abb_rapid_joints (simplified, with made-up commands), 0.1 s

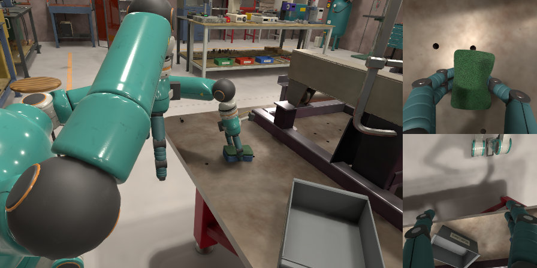R joints 161 77 -74 103 129 -115 -20, 424 -191 994, 0 0 -100, 0 100 0, 126, tips 0 -75 146, 12 74 147, -12 74 147. L joints 133 44 -76 59 -95 84 -52, 738 98 780, 29 -2 -96, -10 -99 -1, 44, tips 0 32 146, 12 -29 147, -12 -29 147. Torso joints 206. Camera 371 -652 1268, 26 85 -46, 96 -27 5
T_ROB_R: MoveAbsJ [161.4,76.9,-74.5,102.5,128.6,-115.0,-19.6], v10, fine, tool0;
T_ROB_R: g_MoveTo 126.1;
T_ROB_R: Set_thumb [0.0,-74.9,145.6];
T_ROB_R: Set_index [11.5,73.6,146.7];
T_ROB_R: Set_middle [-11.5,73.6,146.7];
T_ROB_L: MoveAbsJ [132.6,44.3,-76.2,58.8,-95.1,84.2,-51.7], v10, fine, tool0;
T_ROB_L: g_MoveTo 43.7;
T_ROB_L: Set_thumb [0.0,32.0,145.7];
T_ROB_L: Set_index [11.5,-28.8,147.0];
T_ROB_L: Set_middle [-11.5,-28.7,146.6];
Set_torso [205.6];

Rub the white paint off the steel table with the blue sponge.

T_ROB_R: MoveAbsJ [161.4,76.8,-74.5,102.4,128.5,-115.0,-19.7], v10, fine, tool0;
T_ROB_L: MoveAbsJ [132.7,40.8,-76.2,50.2,-95.1,83.1,-57.0], v400, fine, tool0;
T_ROB_L: g_MoveTo 28.4;
T_ROB_L: Set_thumb [0.0,26.7,144.8];
T_ROB_L: Set_index [11.5,-23.8,146.2];
T_ROB_L: Set_middle [-11.5,-25.2,146.7];
